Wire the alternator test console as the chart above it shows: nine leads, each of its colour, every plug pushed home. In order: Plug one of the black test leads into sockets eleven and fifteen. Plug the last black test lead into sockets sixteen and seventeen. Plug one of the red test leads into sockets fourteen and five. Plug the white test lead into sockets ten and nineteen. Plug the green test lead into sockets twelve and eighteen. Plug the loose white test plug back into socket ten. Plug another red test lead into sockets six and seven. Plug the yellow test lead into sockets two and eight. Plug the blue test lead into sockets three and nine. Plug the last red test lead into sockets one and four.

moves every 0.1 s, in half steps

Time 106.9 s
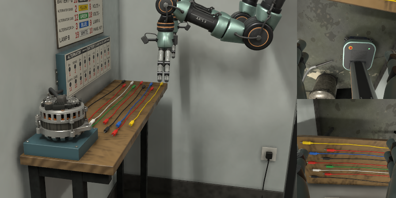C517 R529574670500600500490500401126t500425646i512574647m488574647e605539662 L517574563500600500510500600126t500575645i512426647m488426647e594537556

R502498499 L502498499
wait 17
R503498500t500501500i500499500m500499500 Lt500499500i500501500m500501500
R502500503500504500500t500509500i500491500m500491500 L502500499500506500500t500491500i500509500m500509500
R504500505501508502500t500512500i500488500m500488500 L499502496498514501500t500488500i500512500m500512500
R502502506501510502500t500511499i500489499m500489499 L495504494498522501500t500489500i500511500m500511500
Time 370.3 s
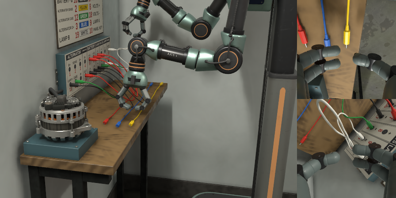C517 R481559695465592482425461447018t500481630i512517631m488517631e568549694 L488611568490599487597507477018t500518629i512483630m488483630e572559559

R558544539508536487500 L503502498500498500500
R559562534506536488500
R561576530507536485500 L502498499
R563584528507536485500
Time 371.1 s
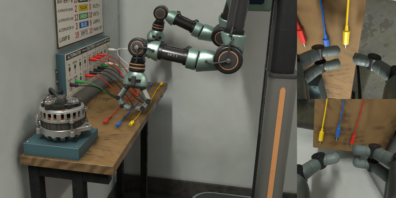C517 R508591711483598508402483495018t500481630i512517631m488517631e594557694 L489611568490599487597507478018t500518629i512483630m488483630e572559559

R559582526508536487500
R555576524506532488500
R546562519506526491500
R534544512504518492500
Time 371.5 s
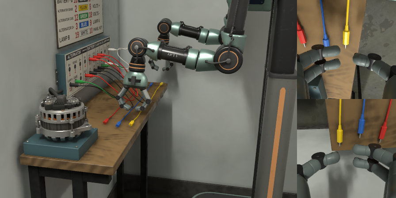C517 R519608716494599515402491517018t500481630i512517631m488517631e601557693 L489611568490599487597507478018t500518629i512483630m488483630e572559559

R520526507502512496500
R510512503
hold
hold
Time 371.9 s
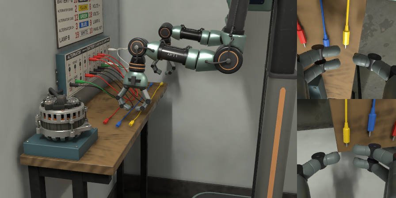C517 R522611717496599516403493522018t500481630i512517631m488517631e602558693 L489611568490599487597507478018t500518629i512483630m488483630e572559559

hold
hold
hold
R500496497
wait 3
R496520495502502499500 L501520504
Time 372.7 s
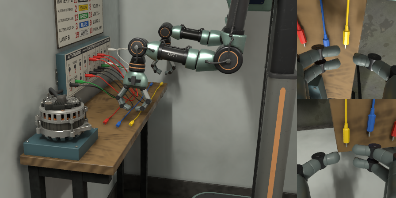C517 R522611717496599516403493522018t500481630i512517631m488517631e602558693 L489611568490599487597507478018t500518629i512483630m488483630e572559559

R494542492502506499500 L497540510
R493550490500506500500 L495548511
R494542492500506500500 L496544508501502502500
R495534494 L502536506
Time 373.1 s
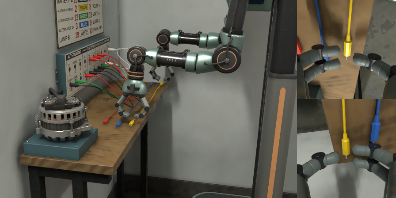C517 R520620715498599516404494526018t500481630i512517631m488517631e599558689 L487620570490599487597507478018t500518629i512483630m488483630e571559561

R499526496 L502528503
R502522499 L503522500
R503520500 L502518499
R502512499 L502512499
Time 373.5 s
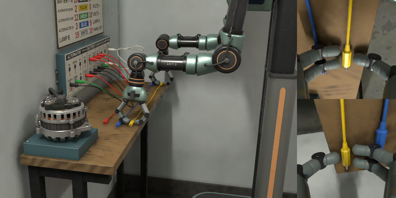C517 R520626715498599517404494526018t500482629i512517630m488517631e598558688 L488626570490599487597507477018t500518629i512483630m488484630e571559561

hold
Lt500500501m500499501
Rt500504500i500496500m500496500 Lt500496501i500504501m500503501
Rt500505500m500495500 Lm500504501
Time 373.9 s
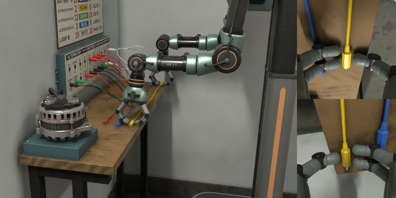C517 R520626715498599517404493526016t500483629i512516630m488516631e598558688 L488626570489599487597508477016t500517629i512484630m488484631e571559561

Ri500496501m500495500 Lt500496501i500505501m500505500
Rt500503501i500496501m500495500 Lt500497501i500505501m500505500
Rt500499500i500500501m500499499 Lt500502500i500500501m500501499
Rt500502498i500498499m500497498 Lt500499498i500501499m500502498
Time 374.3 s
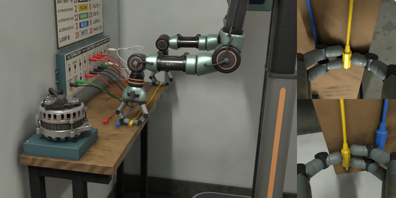C517 R520626715497599517404493526010t500486629i512513630m488512631e598558688 L487626570489599488597508478010t500514630i512487631m488488631e571559561

Rt500505496i500496497m500495496 Lt500496497i500503498m500504497
Rt500506496m500495497 Lt500493496i500505497m500506497
Rt500507498i500495499m500494498 Lt500494497i500505498m500505498
Rt500506498m500495498 Lt500494498m500506498
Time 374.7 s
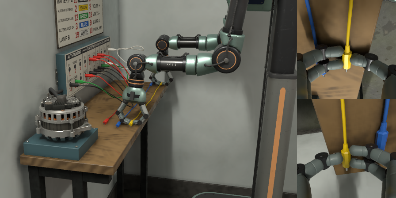C517 R520626715498599517404493526008t500487628i512512629m488512630e598558688 L487626570489599488597508478008t500513628i512488629m488488630e571559561

hold
Ri500495498
Lt500494497i500505498
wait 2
R501480492t500510494i500492496m500491495 L505480506t500490494i500509496m500509495
R499456486500498500500t500515491i500488494m500487493 L507458512500502500500t500486491i500513494m500513493
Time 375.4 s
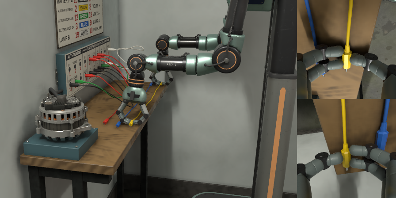C517 R520625714498599517404494526008t500487628i512512629m488512630e598558687 L488625571490599487597507477008t500513628i512488629m488489630e571559562

R490438483501492502500 L503442518501508502500m500513492
R483432483501484504500t500515490i500487493m500486492 L499440516501514502500t500485490i500513493m500514492
R471420484500476507500 L491434519500524503500
R462408485500468507500 L484426519501532504500
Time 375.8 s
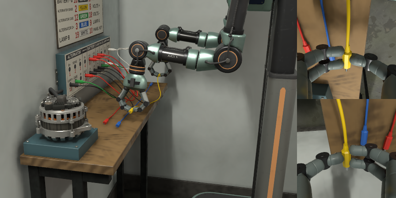C517 R516611711493598516402490516007t500488628i512512629m488511630e598559685 L487613574487599489594509468007t500513628i512489630m488489630e573559565

R457404485501464509500i500487493 L481422521502536503500
R457402485501462509500 L481420521501536502500
R458404483500462510500 L481420521500536503500
R457400485500462510500 L483418520501536504500
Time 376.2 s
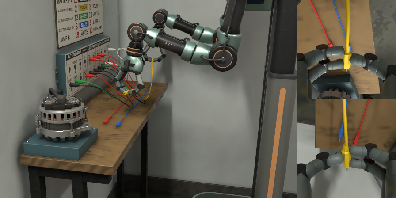C517 R506591708482597514402484489007t500488628i512512629m488511630e591558686 L483596579482598494582511444007t500513628i512489630m488489630e569558568

R459402485501462509500 L483420520502536503500
R458402483501462509500 L483422520502536503500
R457408482499462508500 L480428520501536502500
R457414482499464508500 L477436519498536501500
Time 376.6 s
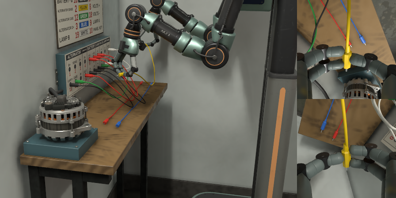C517 R497571704473596508410477462006t500488628i512512629m488511630e580555688 L478580584479598500564514425007t500513628i512489630m488489630e562557571

R459430478498464507500 L473448517498536501500
R460446472498462507500 L470458517498536501500
R458464466498460504500 L466468515497538500500
R458480463498462504500 L466478515496536498500
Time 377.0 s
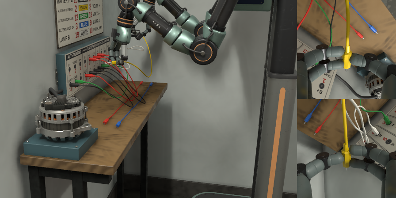C517 R488559699468595498425473440006t500488628i512512629m488511630e569551688 L472571588479598504542512410007t500513628i512489630m488489630e552553573

R458494459495462504500 L465486513494536499500
R460508455495462504500 L462492513494536499500
R462522451496462501500 L459500512494536499500
R459530448496462501500 L458506513494536499500
